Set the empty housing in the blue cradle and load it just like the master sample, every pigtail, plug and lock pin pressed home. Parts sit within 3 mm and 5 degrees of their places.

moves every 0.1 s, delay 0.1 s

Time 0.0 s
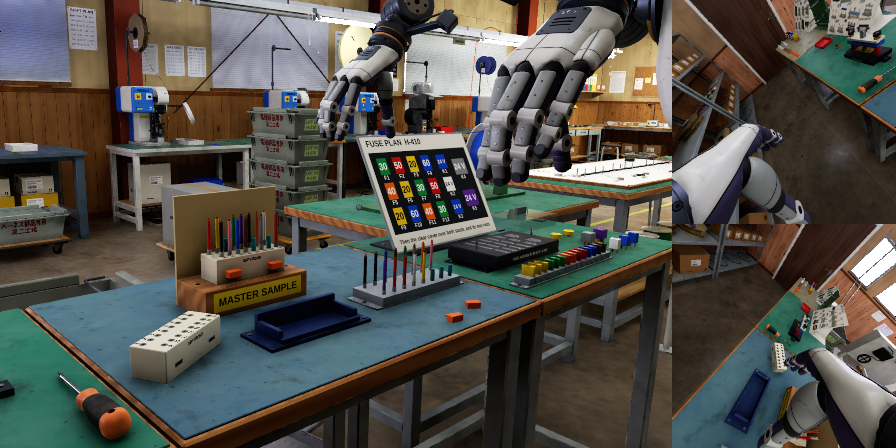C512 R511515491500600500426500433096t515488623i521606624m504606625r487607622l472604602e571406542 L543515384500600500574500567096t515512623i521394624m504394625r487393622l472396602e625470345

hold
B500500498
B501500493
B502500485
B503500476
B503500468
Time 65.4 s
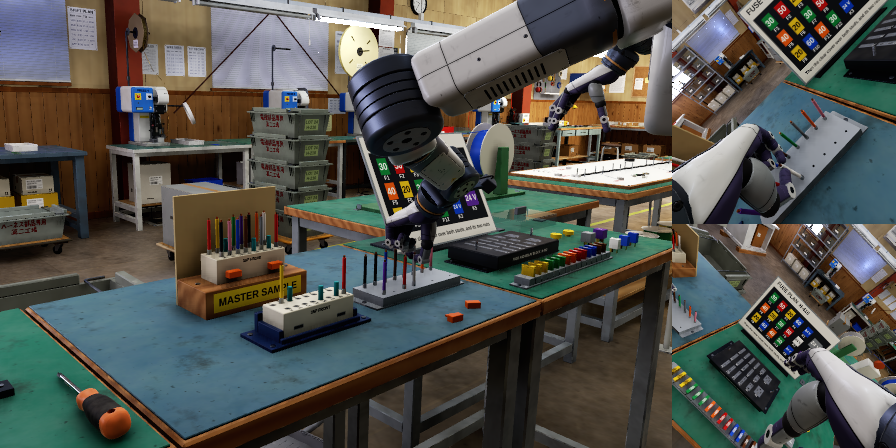C512 R636515594500600500419500559096t515488623i521606624m504606625r487607622l472604602e698406546 L537578530496600507548508412000t518464606i519442608m507456574r490460566l479461559e517504434

Lt500504500i501505500
Lt500500499i500502499
Lt501493496i502506496m500500498r500500497l500500498
Lt501486492i502510493m500500497
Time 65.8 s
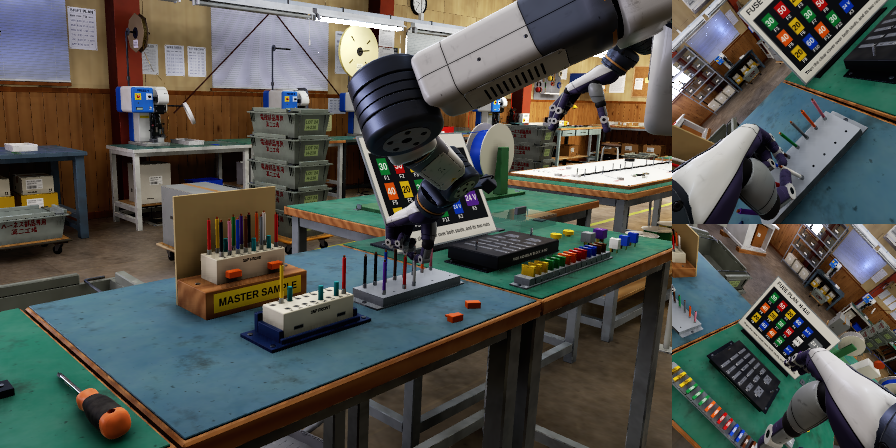C512 R636515594500600500419500559096t515488623i521606624m504606625r487607622l472604602e698406546 L537578530496600507548508412000t518466606i519447608m507456574r490460566l479461559e517504434

Lt501486492i502511492m500500497r500500497l501500497
L500496500t502485492i502513492m500500497r500500497
L500488500m500500497r500500497l501499498
L500476500m500500497r500500497l500500498
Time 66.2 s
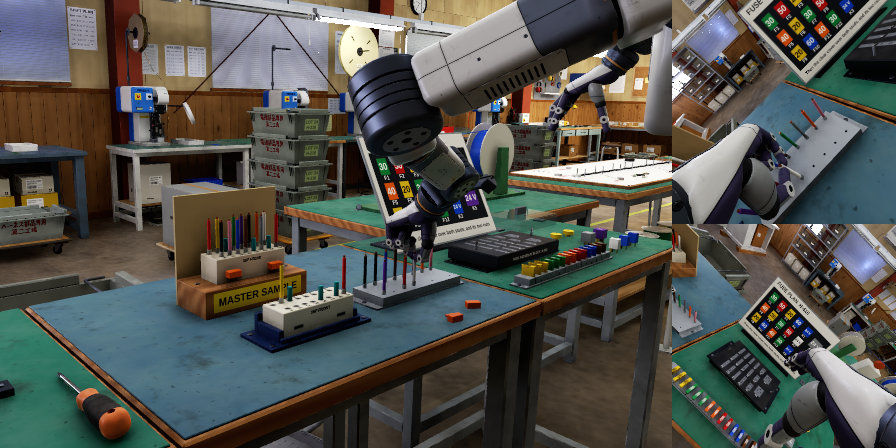C512 R636515594500600500419500559096t515488623i521606624m504606625r487607622l472604602e698406546 L537578530496600507548508412000t517463605i520447607m507456571r490460563l479461556e517504434

L500465500m500500497r500500497l500500498
L497457497
L491453493m500500497r500499497l500499498
L481459485500500500500
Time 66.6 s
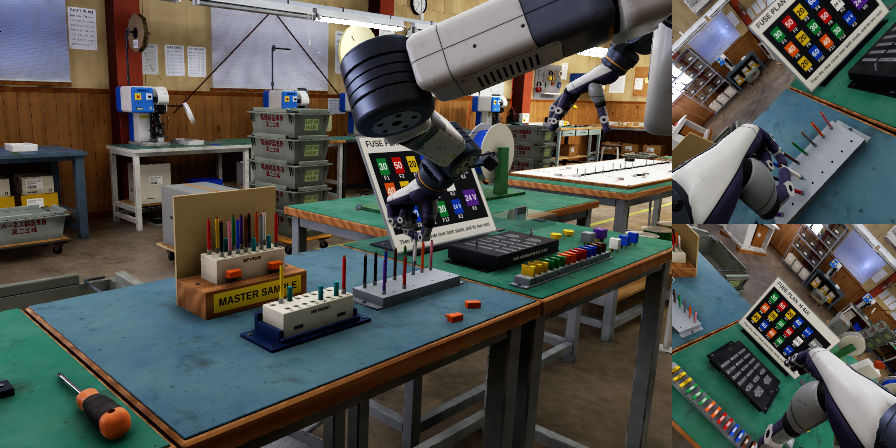C512 R636515594500600500419500559096t515488623i521606624m504606625r487607622l472604602e698406546 L537563530496600508548508412000t517463606i519447608m507456567r490460559l479461554e513495431

L469472475m500500497l500499498
L461486467r499499498
L457493464
L457495464m500499499l500499499
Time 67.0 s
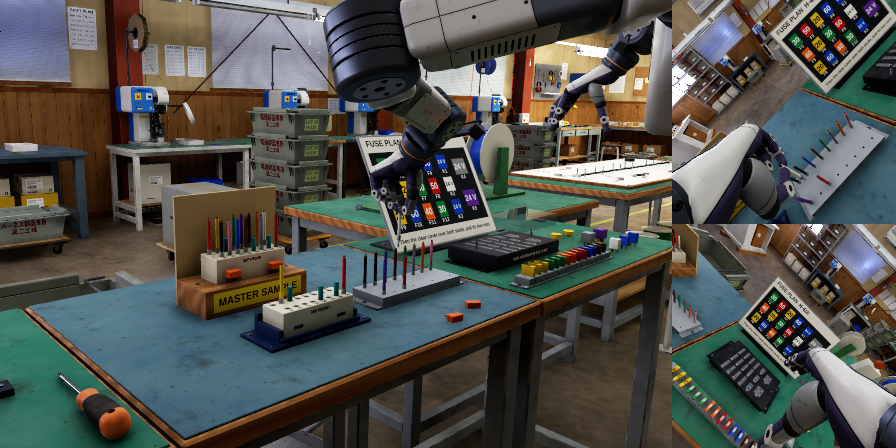C512 R636515594500600500419500559096t515488623i521606624m504606625r487607622l472604602e698406546 L524553520496600508548509412000t517463606i519447608m507456564r490459557l479459552e508486416

L457495464
L458495465r500498499e499483460
L458495464e501483461
L461499468e502486468
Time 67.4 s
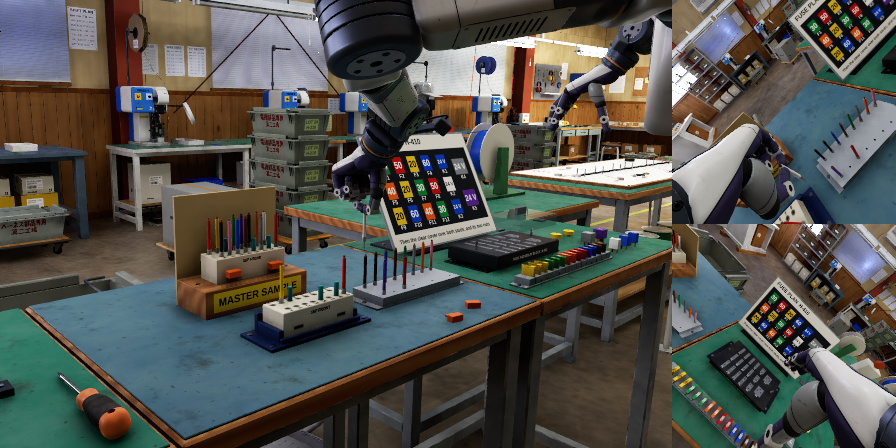C512 R636515594500600500419500559096t515488623i521606624m504606625r487607622l472604602e698406546 L508551506496600508548509412000t517463606i519447608m507455563r490457556l478458551e507480400

L469508474e503494476
L480514484e502500489
L491517492
L498513499
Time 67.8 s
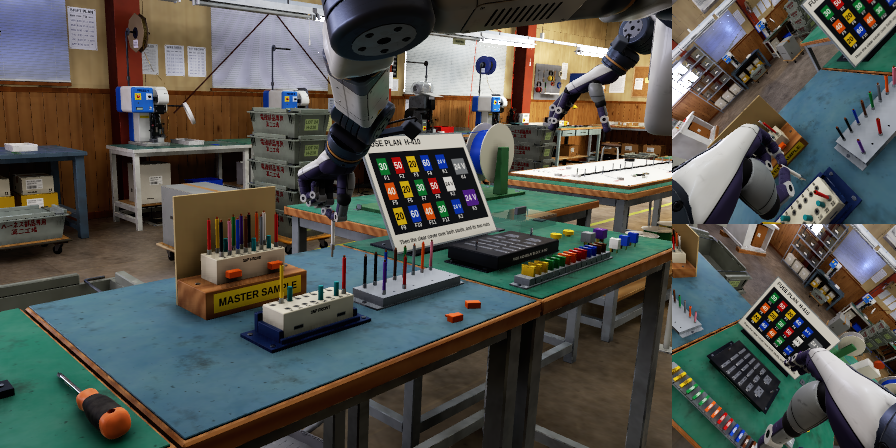C512 R636515594500600500419500559096t515488623i521606624m504606625r487607622l472604602e698406545 L497554496496600508548509412000t517463606i519447608m507455563r490457555l478458551e508479394

L500507501
hold
hold
hold
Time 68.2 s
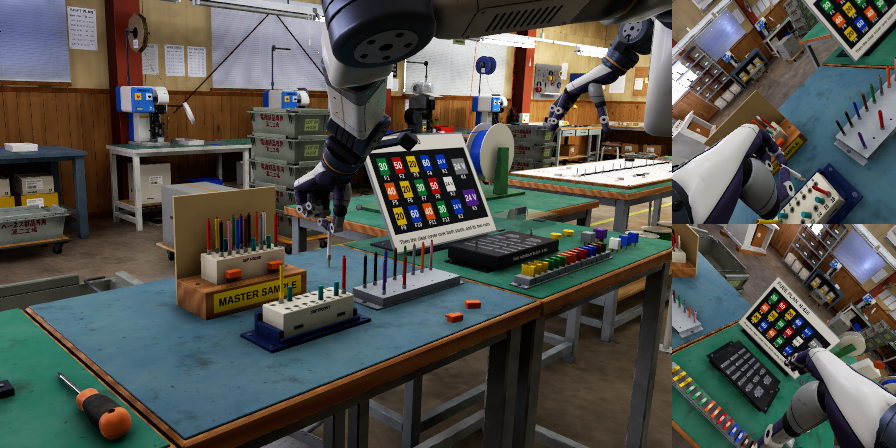C512 R636515594500600500419500559096t515488623i521606624m504606625r487607622l472604602e698406545 L497557496496600508548509412000t517463606i519447608m507455563r490457555l478458551e508480394

L501511500
L501521500501500500500
L500525500
L499521500
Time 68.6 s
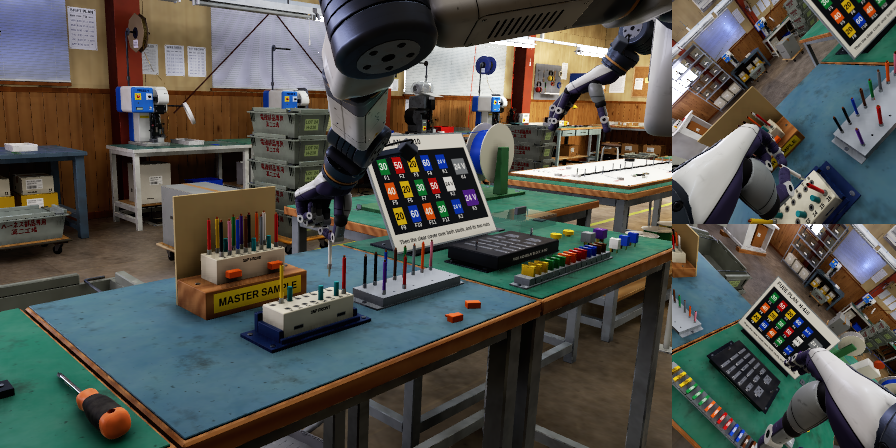C512 R636515594500600500419500559096t515488623i521606624m504606625r487607622l472604602e698406545 L497562497496600508548509412000t517463606i519447608m507455563r490457555l478458551e508483395

L500517500
L501512499500500501500
L500506500
L500503500
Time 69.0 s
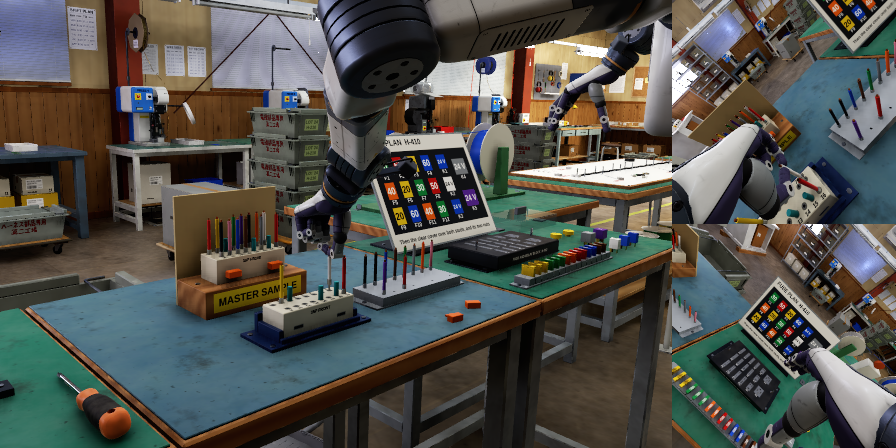C512 R636515594500600500419500559096t515488623i521606624m504606625r487607622l472604602e698406545 L497568496495600508547510412000t518463606i519447608m507455563r490457555l478458551e509487396

hold
hold
hold
L500504500t504481489i504517488
L500508499t504480488i504518487
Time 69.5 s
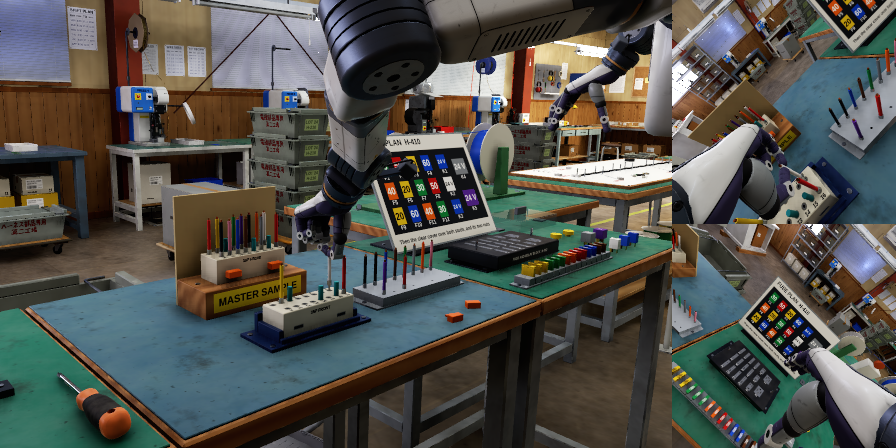C512 R636515594500600500419500559096t515488623i521606624m504606625r487607622l472604602e698406545 L497568497495600509547510412000t518463606i519447608m507455563r490457555l478458551e509487396

L500511499t504479487i505519486
L500511499
L500513499
L500513499
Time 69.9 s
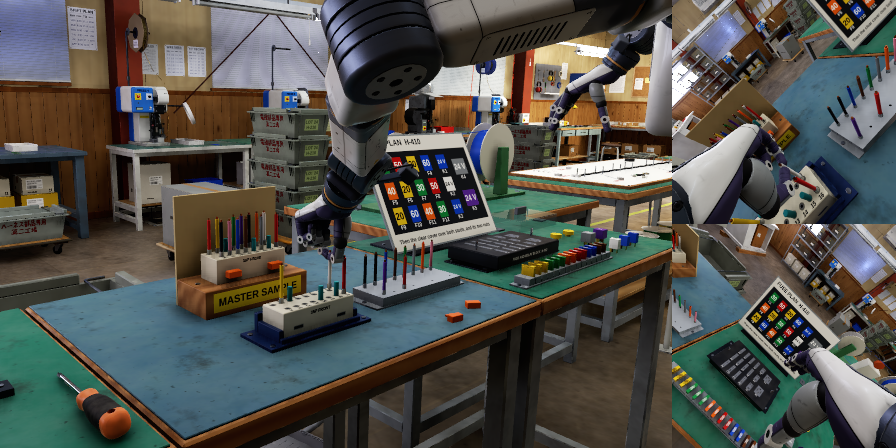C512 R636515594500600500419500559096t515488623i521606624m504606625r487607622l472604602e698406545 L497570497495599509547510412000t518463605i519447608m507455563r490457555l478458551e510489396

L500512499
hold
L500504499
L499499499t502485492i503515490
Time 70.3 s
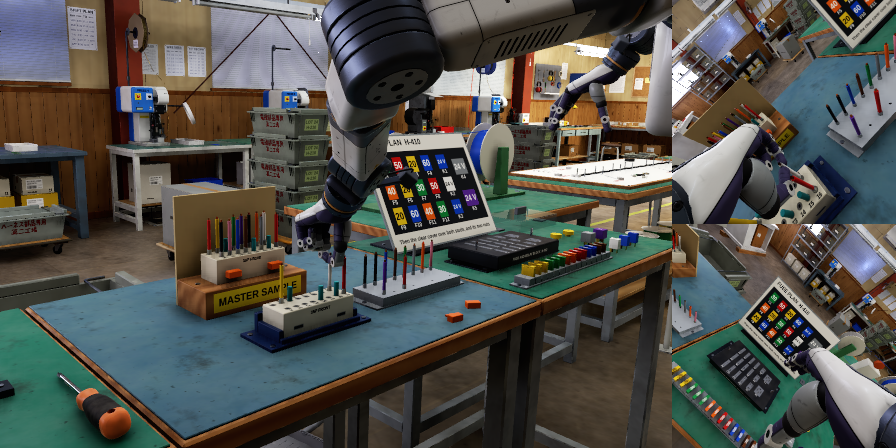C512 R636515594500600500419500559096t515488623i521606624m504606625r487607622l472604602e698406545 L497571497495599509547510412000t518462605i519447608m507455563r490457555l478458551e510489396

Lt501495498i501506497
L499499500t500501500i500499500
Lt500504501i499497500
Lt500505501i499495500
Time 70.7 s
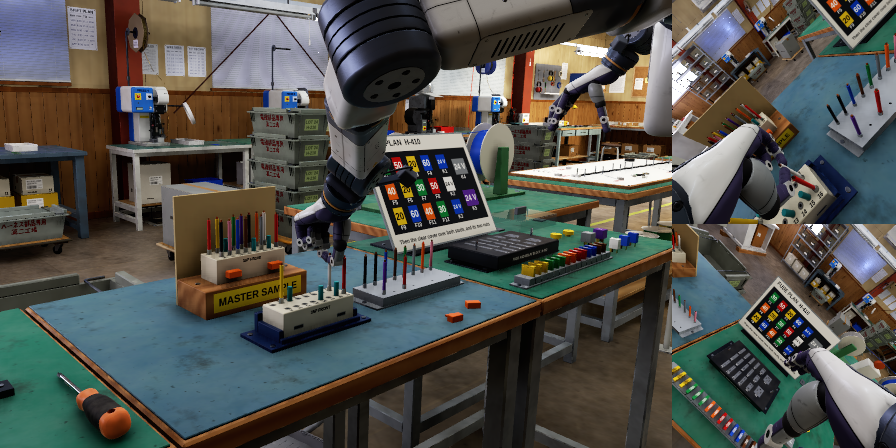C512 R636515594500600500419500559096t515488623i521606624m504606625r487607622l472604602e698406545 L497571497495600508547510412000t518464606i519446608m507455563r490457555l478458551e510489396

Lt500507500i499491499m500501505r500502504l500501504
Lt500503500i499493500m500501506l500501503
Li500496500m500500506r500502507l501502506
Lt500499500m499500506l500500503
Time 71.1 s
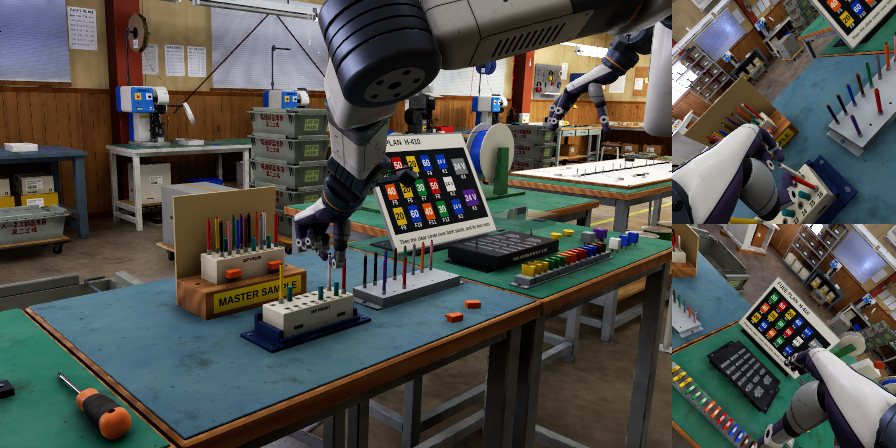C512 R636515594500600500419500559096t515488623i521606624m504606625r487607622l472604602e698406545 L497571497495600508547510412008t518469606i518437608m507456568r490459559l478460554e510489396

Li500501500m499500505r500500502l500500503
Lr500500502l500500502
Lm500500502r500501503
hold
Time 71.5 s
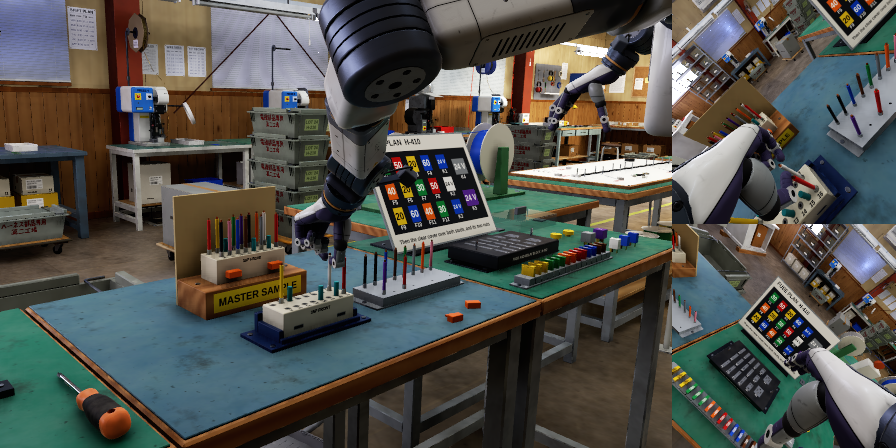C512 R636515594500600500419500559096t515488623i521606624m504606625r487607622l472604602e698406545 L497571497495600508547510412007t518469606i518438608m506456573r490459564l478460558e510489396

Lr500500502l501500501
L501493500r500500501
L501482501
L508478510l500501501
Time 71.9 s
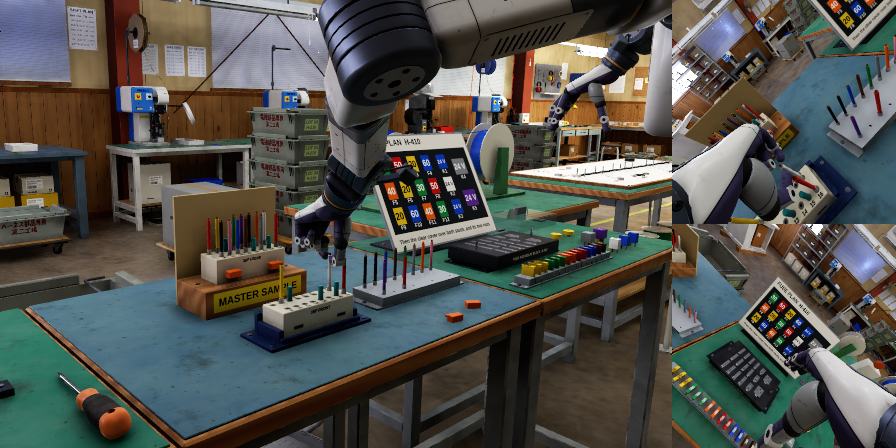C512 R636515594500600500419500559096t515488623i521606624m504606625r487607622l472604602e698406545 L497569497495600508547510413006t518468606i518438608m506456574r490460566l479460559e510489396

L521486525
L532495539
L537502544e500513543
L538504547
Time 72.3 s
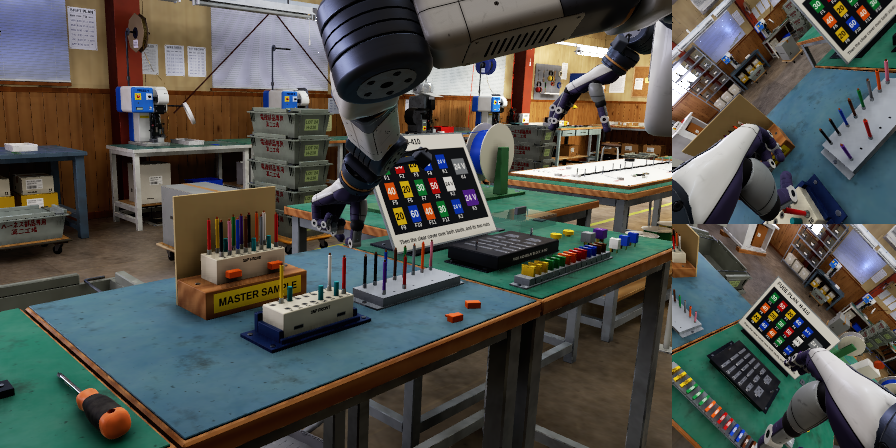C512 R636515594500600500419500559096t515488623i521606624m504606625r487607622l472604602e698406545 L507565509496600508547510412006t518468606i518438608m506456574r490460566l478461560e509490406

L539505546
L539505545
L539504545500500500500
L538505545
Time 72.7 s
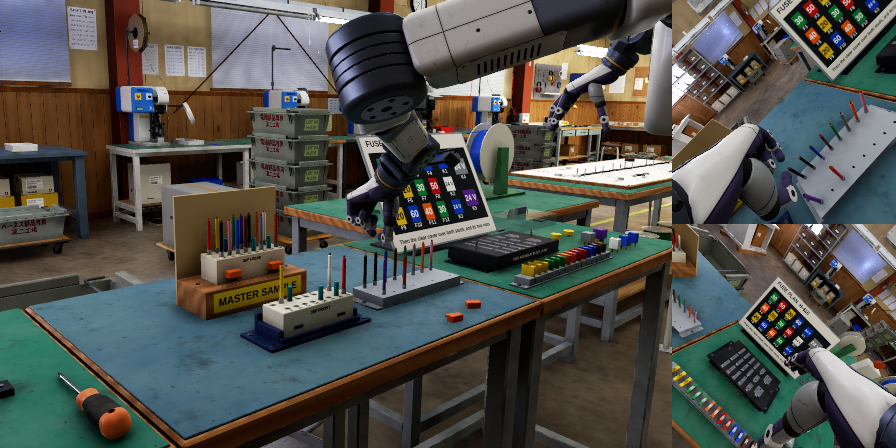C512 R636515594500600500419500559096t515488623i521606624m504606625r487607622l472604602e697406546 L522566527496600508547509412006t518468606i518438608m506456574r490460566l478461560e512496425

L538505546
L538505546500500500500
L538504546
L534510539
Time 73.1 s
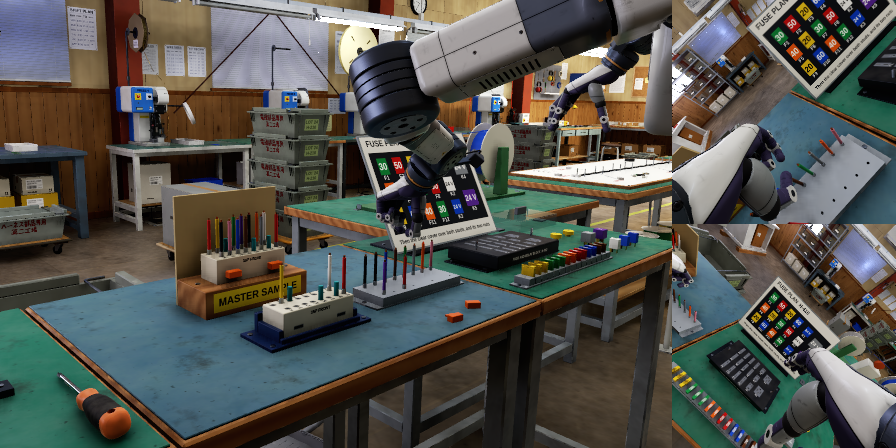C512 R636515594500600500419500559096t515488623i521606624m504606625r487607622l472604602e697406546 L537568545496600508547509412006t518468606i518438608m506456574r490460566l478461560e520500445

L526519530
L515524518
L506523508
L501516501
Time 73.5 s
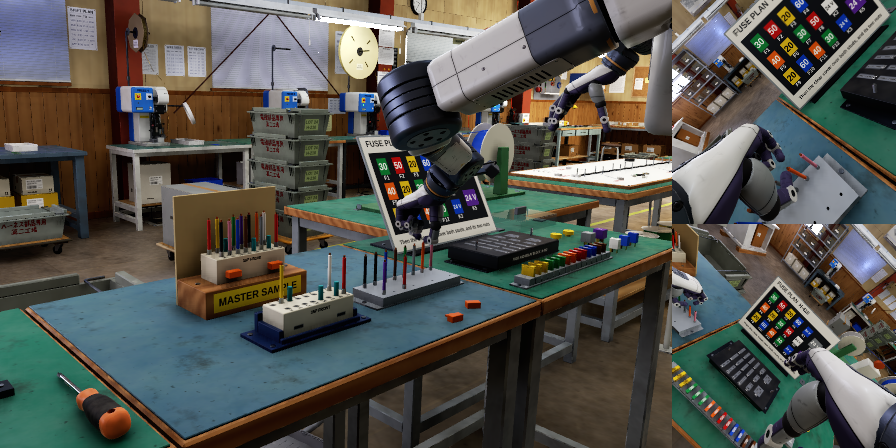C512 R636515594500600500419500559096t515488623i521606624m504606625r487607622l472604602e697406546 L544576554496600508547509412006t518468606i518438608m506456574r490460566l478461560e528505454

hold
hold
hold
Lt500495500i501505500
hold
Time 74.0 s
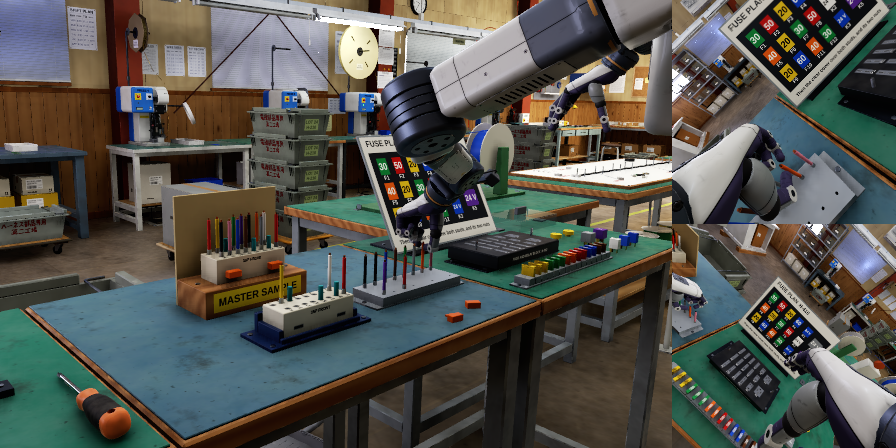C512 R636515594500600500419500559096t515488623i521606624m504606625r487607622l472604602e698406546 L544578554496600508547509412006t518468606i518438608m506456574r490460566l478461560e529506454

Li501505500
Li500505500
Li500505500
Lt499499500i500505500
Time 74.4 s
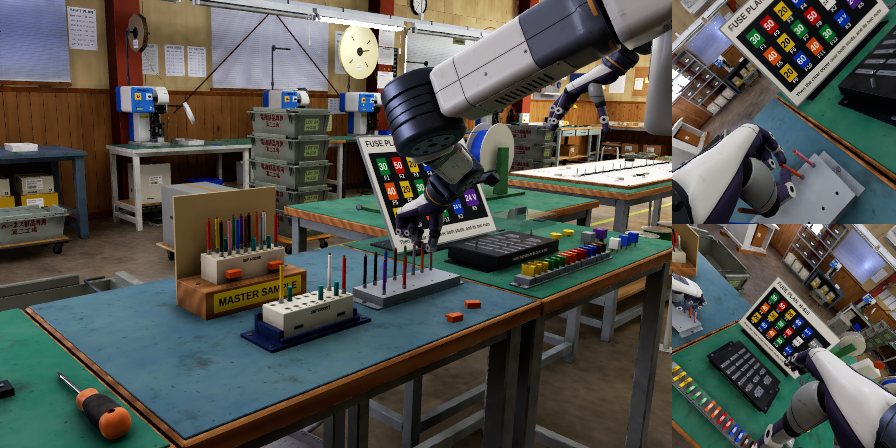C512 R636515594500600500419500559096t515488623i521606624m504606625r487607622l472604602e698406546 L544578554496600508547509412000t518464606i519444608m506456574r490460566l478461560e528506454

Lt500500499i501502498
Lt501493496i502507495m500500498r500500497l501499498
Lt502488492i503511491m500500497
Lt502487492i502512492m500500497r500500497l501500497
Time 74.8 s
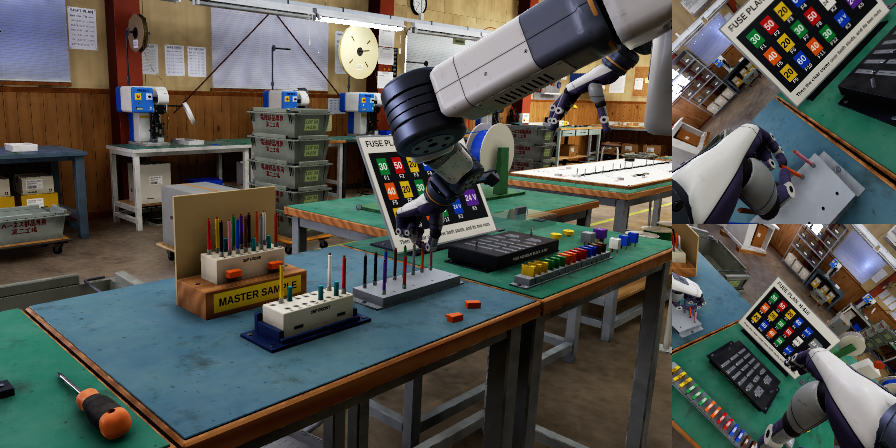C512 R636515594500600500419500559096t515488623i521606624m504606625r487607622l472604602e698406546 L544578554496600508547509412000t518464606i520446607m506456574r490460566l479461559e528506454

L500499500t502486492i502513492m500500497r500500497l501500497
L500491500m500500497r500500497
L500481501m500500497r500500497l500500498
L500468501m500500497r500500497l500500498
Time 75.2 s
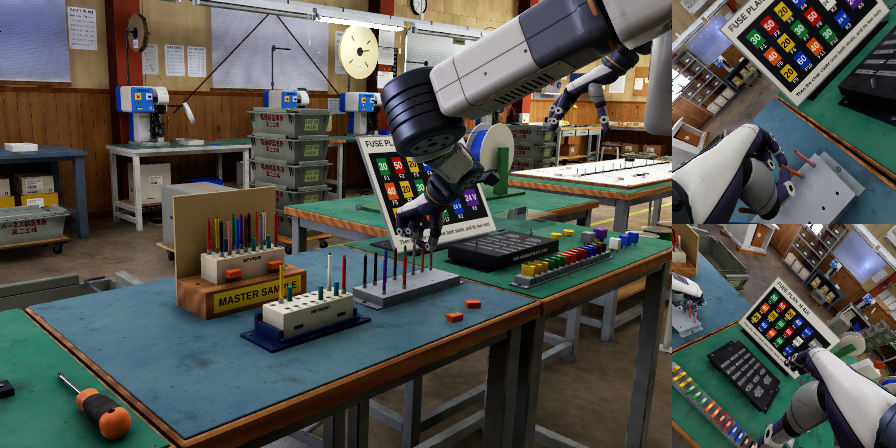C512 R636515594500600500419500559096t515488623i521606624m504606625r487607622l472604602e698406546 L544576554496600508547509412000t518463606i519447607m506456569r490460561l479461555e527505454

L499459498
L491455490m500500497r500499497l500499498
L482458479
L472471468m500500497l500499498
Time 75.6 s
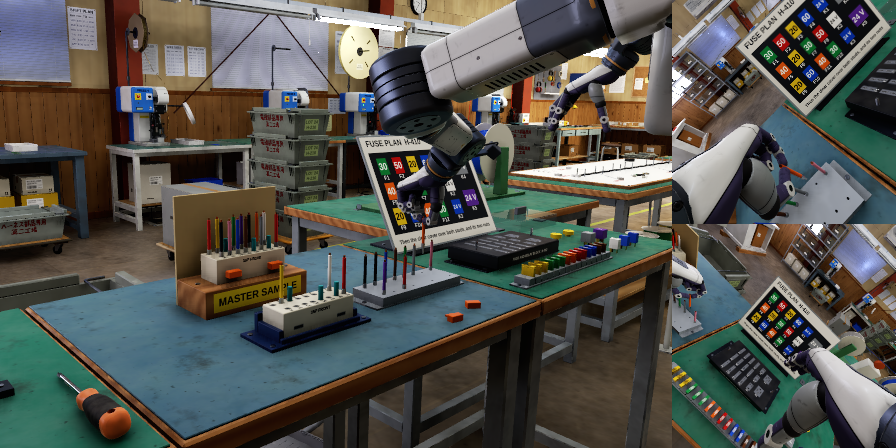C512 R636515594500600500419500559096t515488623i521606624m504606625r487607622l472604602e698406546 L543563552496600508547509412000t518463606i520447607m506456566r490460559l479460553e523498452

L466483460
L462491455m500499498r499499499l500499499
L462492456
L462493456
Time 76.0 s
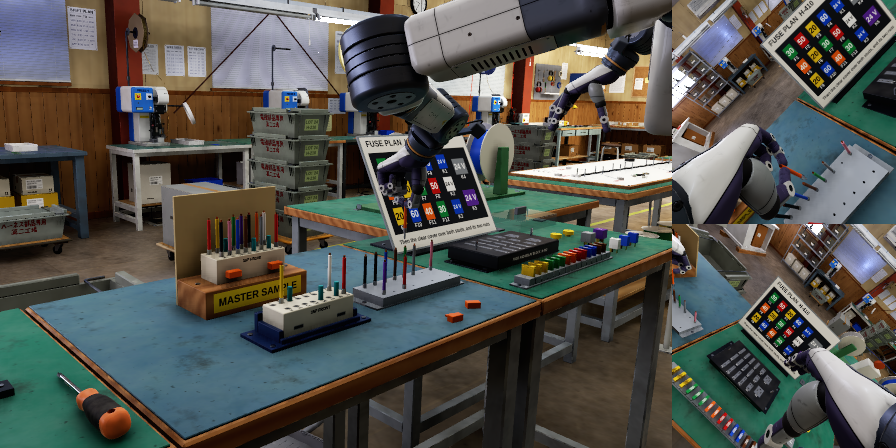C512 R636515594500600500419500559096t515488623i521606624m504606625r487607622l472604602e698406546 L531554538496600508548509413000t518463606i520447607m506456563r490459557l478459551e513491437

L462493456r500498499
L462493455
L462493455
L462492455
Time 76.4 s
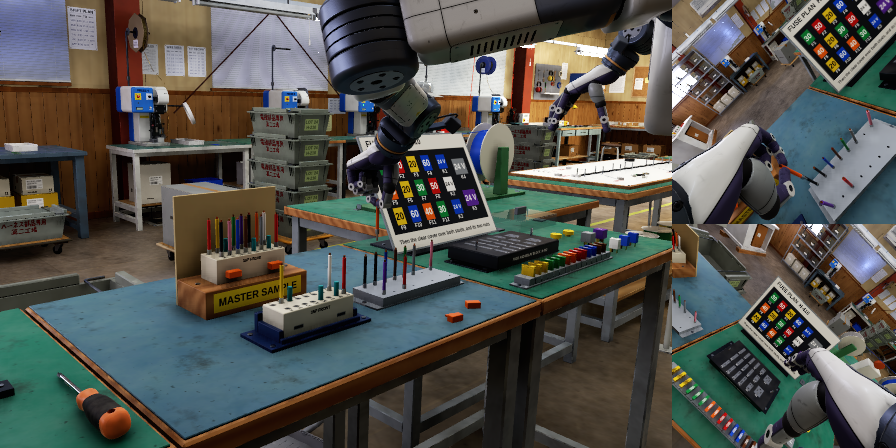C512 R636515594500600500419500559096t515488623i521606624m504606625r487607622l472604602e698406546 L514551518496600508547509412000t518463606i520447607m506455563r490457556l478459551e507485412

L462492456
L462493456
L464496458
L473509468
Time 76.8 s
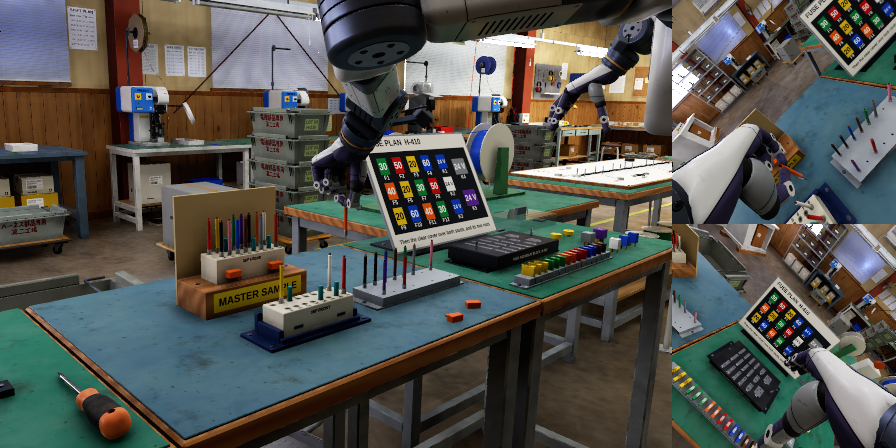C512 R636515594500600500419500559096t515488623i521606624m504606625r487607622l472604602e698406546 L500548501496600508547509412000t518463606i520447607m506455563r490457556l478459551e508479393

L483522480
L493527492
L497521498
L500512500
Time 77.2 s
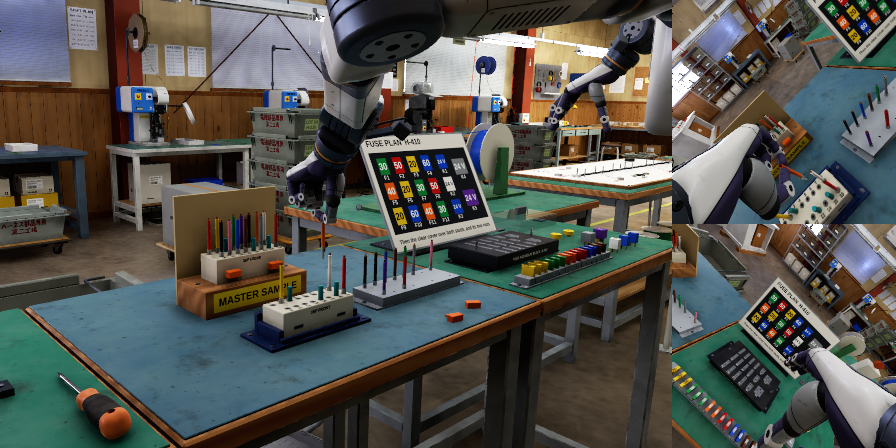C512 R636515594500600500419500559096t515488623i521606624m504606625r487607622l472604602e698406546 L494554494496600508547509412000t518463606i520447607m506455563r490457556l478459551e509481390

L500504500
hold
hold
hold
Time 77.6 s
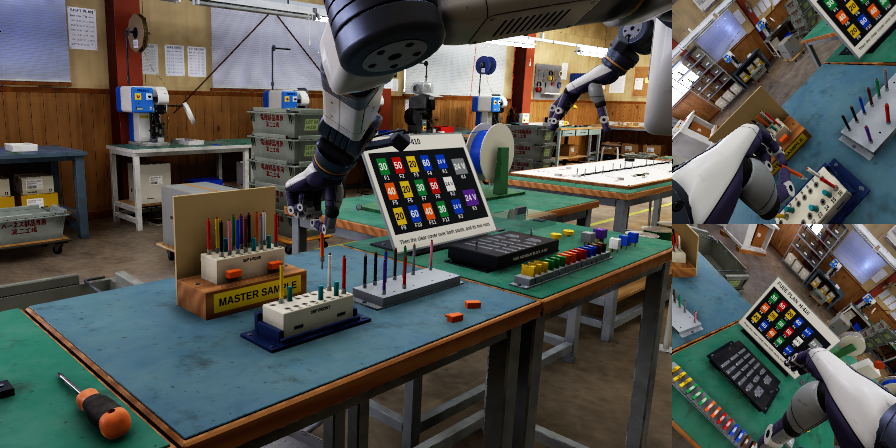C512 R636515594500600500419500559096t515488623i521606624m504606625r487607622l472604602e698406546 L493557494496600508547509412000t518463606i520447607m506455563r490457556l478459551e509482390

L500511500499500500500
L501521500499500501500
L501526499499500501500
L500521500
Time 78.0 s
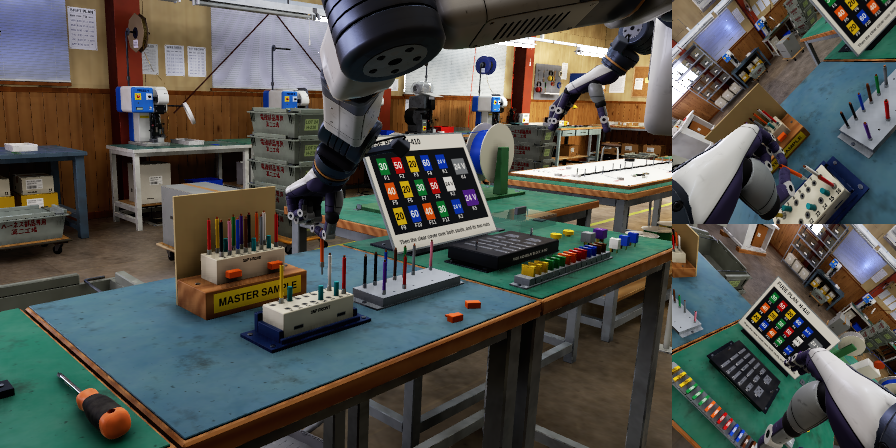C512 R636515594500600500419500559096t515488623i521606624m504606625r487607622l472604602e698406546 L494561494496600507547508412000t518463606i520447607m506455563r490457556l478459551e510484391

L500516500
L500512500
L500506500
L500503499
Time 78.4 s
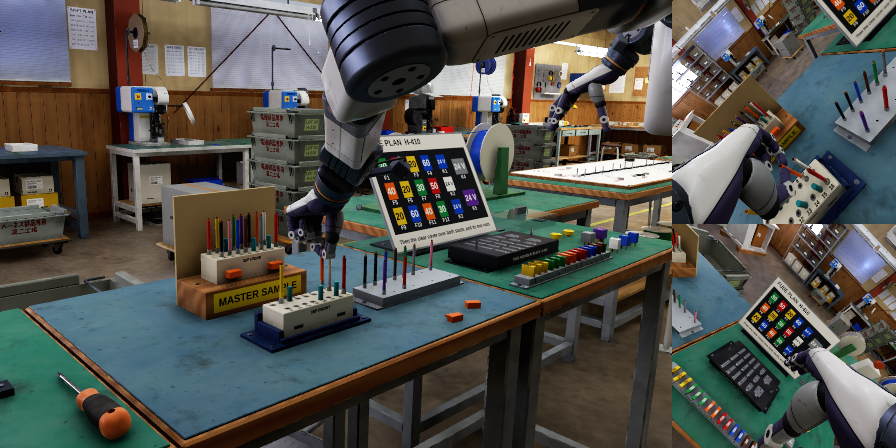C512 R636515594500600500419500559096t515488623i521606624m504606625r487607622l472604602e698406546 L493568494495600507547509412000t518463606i520447607m506455563r490457556l478459551e510488393

Lt503485491i502513492
hold
hold
L500505500t503481488i503516489
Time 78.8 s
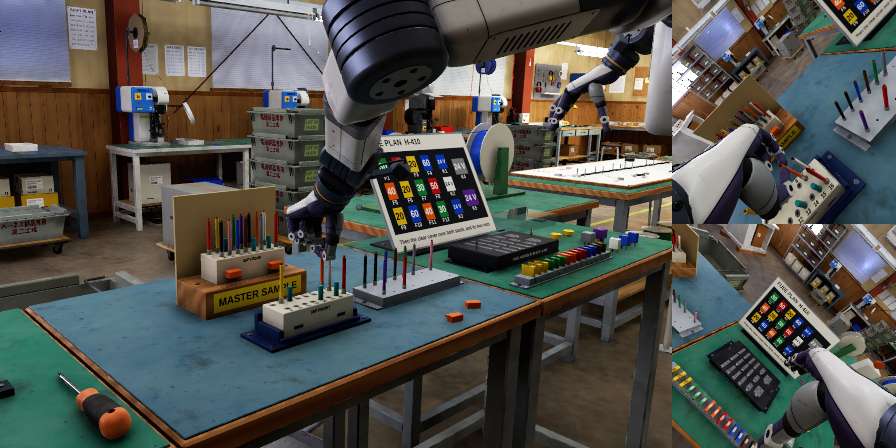C512 R636515594500600500419500559096t515488623i521606624m504606625r487607622l472604602e698406546 L494568493495600507547509412000t518463606i520447607m506455563r490457556l478459551e510488393

L500508500t503480487i503517488
L500511499i504518487
L500511499t504480487
L500512498
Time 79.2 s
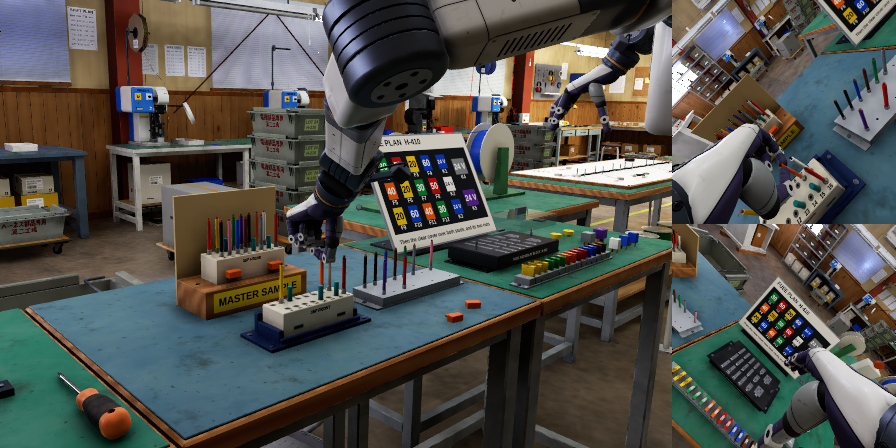C512 R636515594500600500419500559096t515488623i521606624m504606625r487607622l472604602e698406546 L494570494495600507547509412000t518462605i519446608m506455563r490457556l478459551e511490393

L500513498
L500512498
L500509499
L500505499
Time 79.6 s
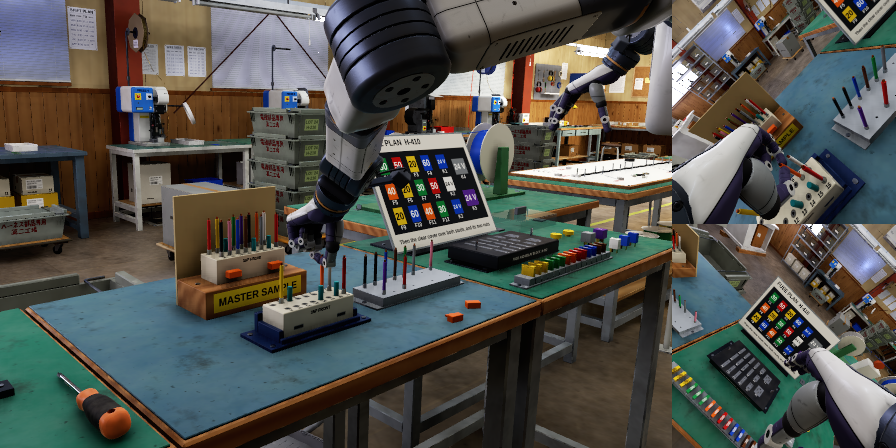C512 R636515594500600500419500559096t515488623i521606624m504606625r487607622l472604602e698406546 L494571494494600508547509412000t519462605i519446608m506455563r490457556l478459551e511490393

L500500499t502485492i503515491
Lt501495497i501506497
L499500500t500501500i500499500
Lt500504501i500497500
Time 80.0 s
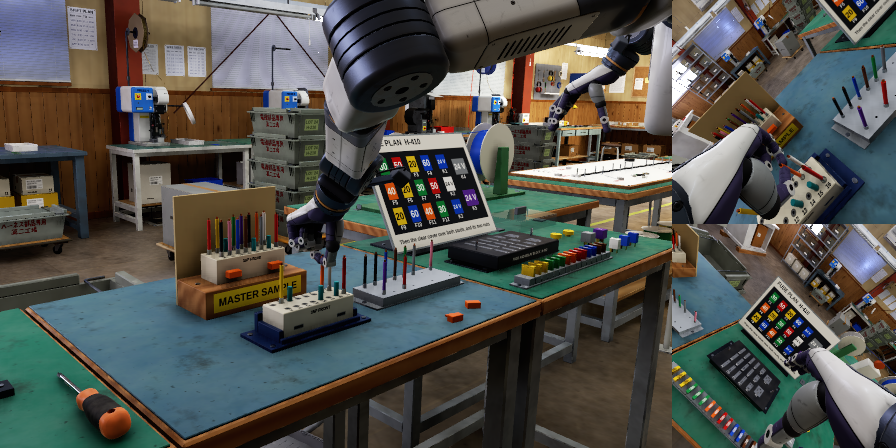C512 R636515594500600500419500559096t515488623i521606624m504606625r487607622l472604602e698406546 L494571494495600507547509412000t518463605i519447608m506455563r490457556l478459551e511490393

Lt500505500i499494500
Lt500507501i499491500m500501505r500502504l500501502
L500500500t499503500i499493500m500501506r500501504l501502505
Lt499500501i499497500m500500506r500502507l500501504
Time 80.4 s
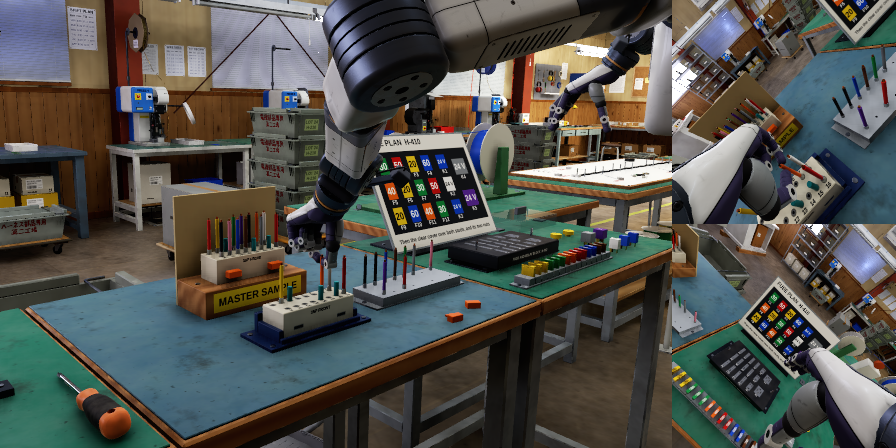C512 R636515594500600500419500559096t515488623i521606624m504606625r487607622l472604602e698406546 L494571494495600507547509412007t518469606i518439608m506456565r490458558l478459552e511490393

Lm500500506
Li500501500m500500505r500500503l500500502
Lm500500502r500500502
Lm500500502r500500502
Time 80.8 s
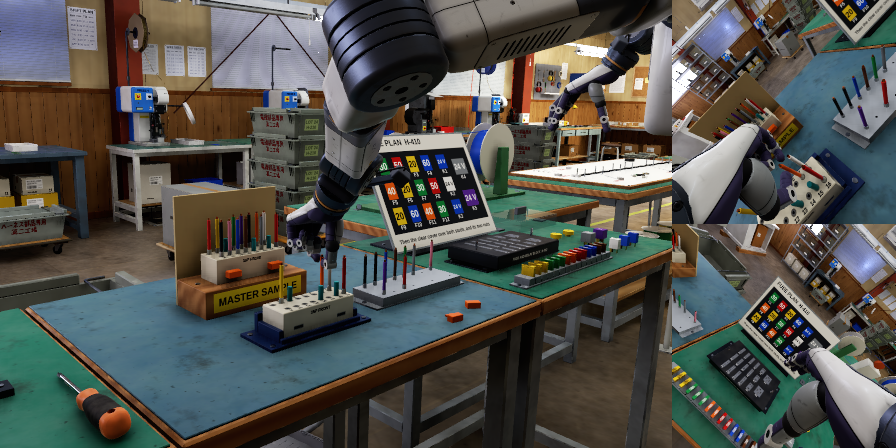C512 R636515594500600500419500559096t515488623i521606624m504606625r487607622l472604602e698406546 L494571493495600507547509412006t517468607i518438608m506456572r490459564l478460557e511490393

Lm500500502l500500502
Lr500500502
L500494500
L501482501l501500501
L508478510500498500500
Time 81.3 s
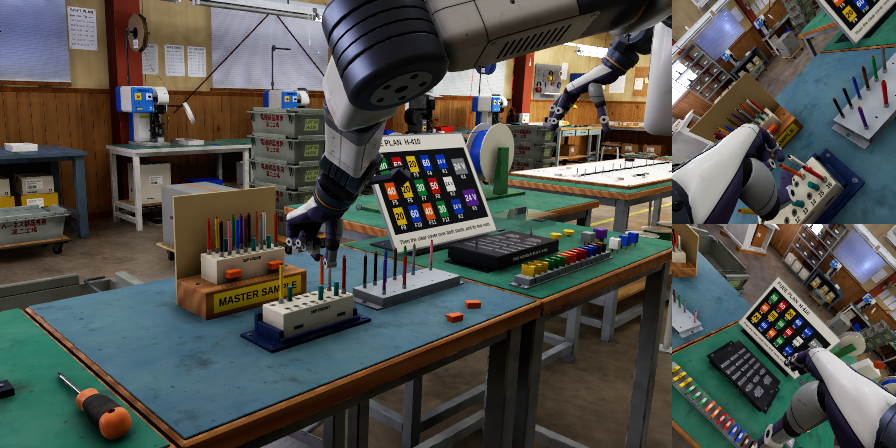C512 R636515594500600500419500559096t515488623i521606624m504606625r487607622l472604602e698406546 L494569493495600507547508412006t517468607i518438608m506456574r490459566l478460559e511490393

L519485523500494500500
L530496536500491500500l500501501e498514533
L535502543500489500500
L537504545500489500500
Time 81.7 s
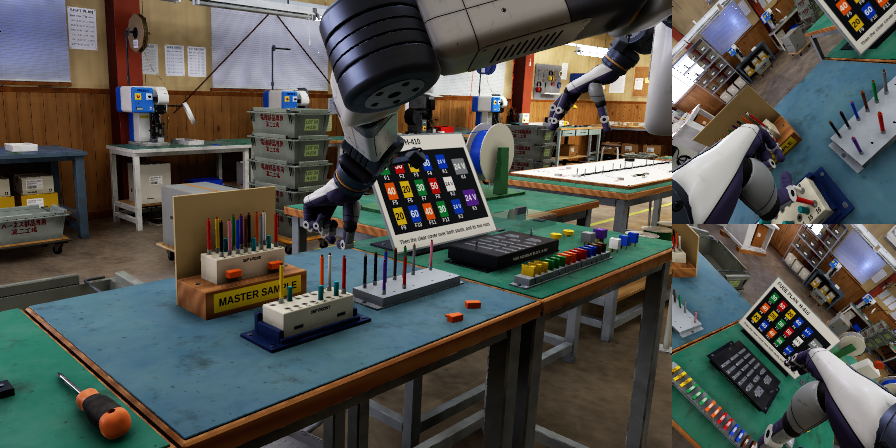C512 R636515594500600500419500559096t515488623i521606624m504606625r487607622l472604602e698406546 L503565505494600507556509418006t517468607i518438608m506456574r490459566l479461560e510492403

L538505546500488500500
L537505545500488500500
L538505545500488500500
L538505545500489500500
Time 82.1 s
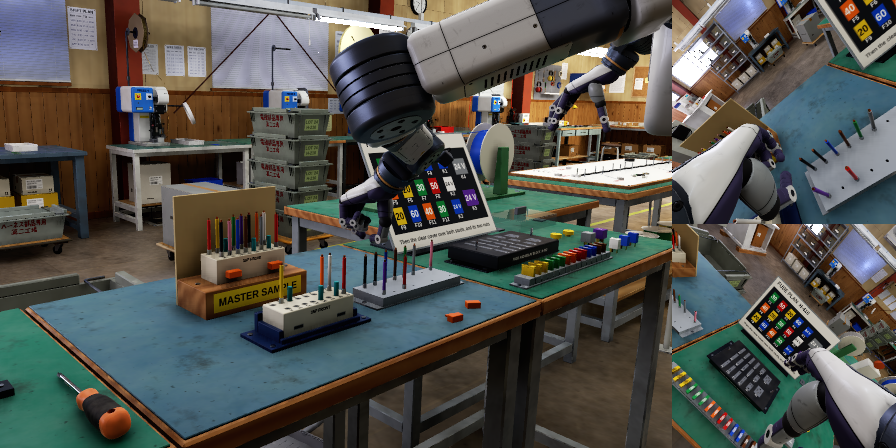C512 R636515594500600500419500559096t515488623i521606624m504606625r487607622l472604602e697406545 L518567523494600506569508428006t517468607i518438608m506456574r490459566l478461560e514501424

L538505545500489500500
L538506544500489500500e525505560
L537505544501488500500e527494563
L531509538501490501500e527492555
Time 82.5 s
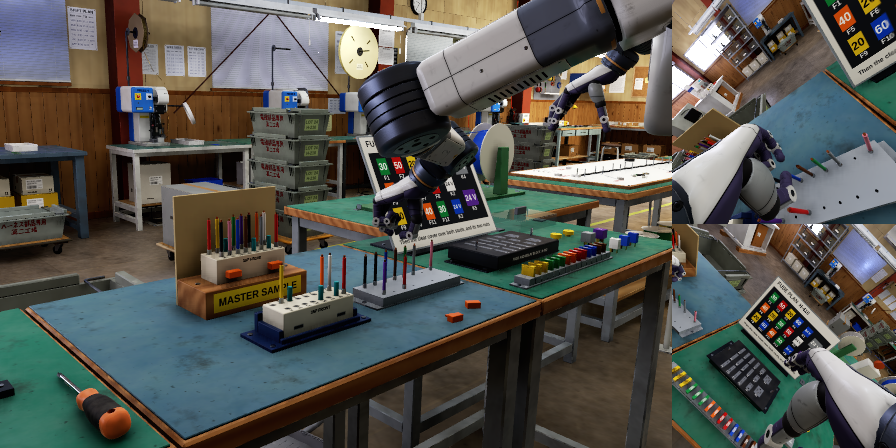C512 R636515594500600500419500559096t515488623i521606624m504606625r487607622l472604602e697406546 L531569538494600505578508438006t517468607i518438608m506456574r490459566l478461560e521505442

L523519527500493500500e526501540
L513524515e518502525
L505522506500499500500e510501513
L501514501e505500506
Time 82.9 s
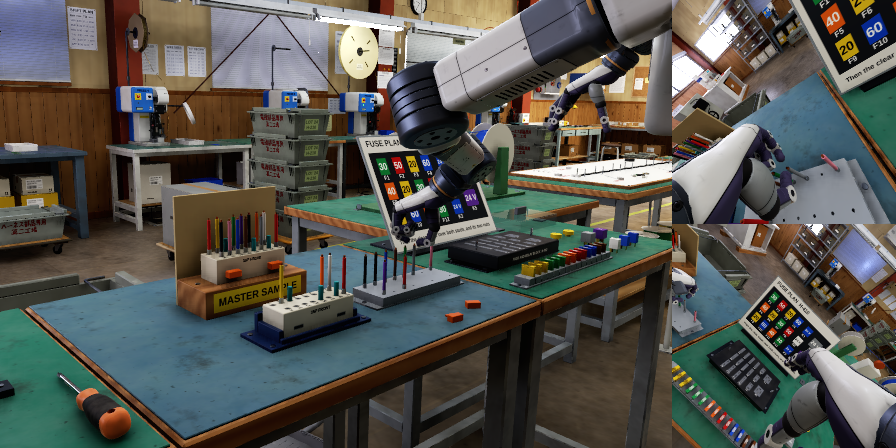C512 R636515594500600500419500559096t515488623i521606624m504606625r487607622l472604602e698406545 L539576549493600504583508445006t517468607i518438608m506456574r490459566l478461560e531504460

L500508499
hold
hold
hold
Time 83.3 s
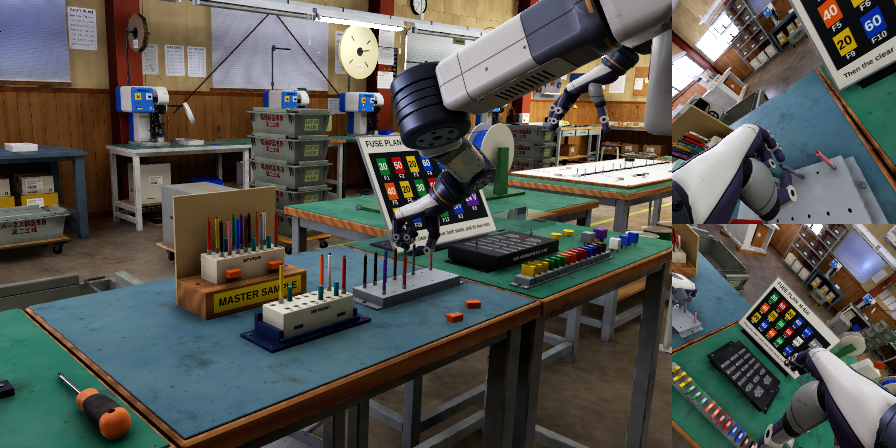C512 R636515594500600500419500559096t515488623i521606624m504606625r487607622l472604602e698406546 L539579548493600505583509445006t517468607i518438608m506456574r490459566l478461560e532504460

Lt500495500i501505500
hold
Li500505500
Li500505500
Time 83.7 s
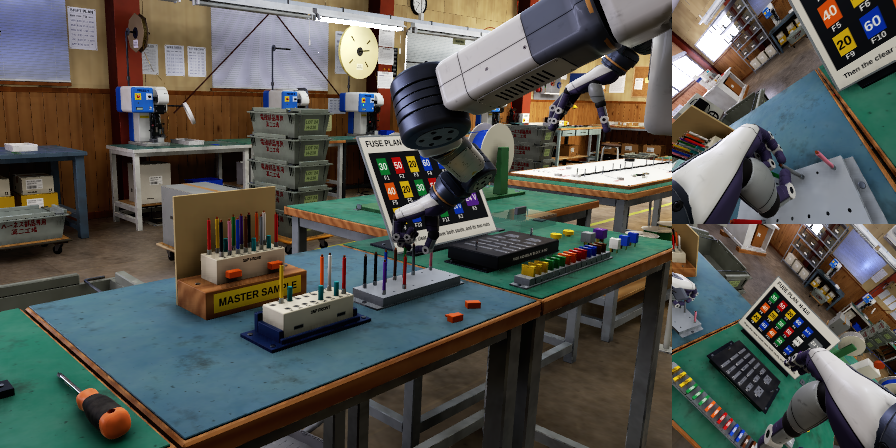C512 R636515594500600500419500559096t515488623i521606624m504606625r487607622l472604602e698406546 L539578548493600505583508445000t517464607i519442608m506456574r490459566l478461560e532504460

Li500505500
Lt500499500i501505500
Lt501498497i501504497m500500499r500500499l501500499
Lt501491493i502508493m500500497r500500497l501500497
